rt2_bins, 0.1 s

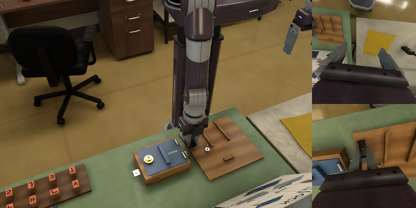R 435 -285 21, -1 0 -100, -12 99 0, 19. L 411 85 324, 0 0 -100, 0 100 0, 94. Base. Camera 1000 -579 818, -69 20 -70, 30 95 -2

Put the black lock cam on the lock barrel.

0 128 128 131 128 128 128 255 128 128 128 128 128 128 0 128 128 128
